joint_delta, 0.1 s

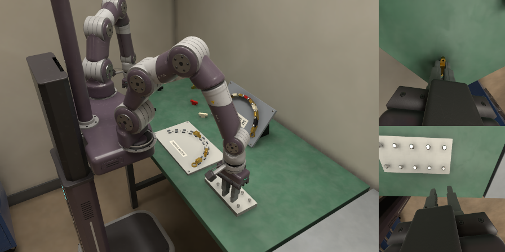R joints 57 22 23 109 0 27 -70, 249 -480 952, 0 0 -100, 22 -97 0, 26. L joints 44 22 41 108 -1 9 -94, 268 391 871, -1 0 -100, -77 -63 1, 10. Torso joints 743. Base. Camera -244 -1032 1753, 42 69 -59, 86 -52 1

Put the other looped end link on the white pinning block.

L501497499502499501500490 B500500500
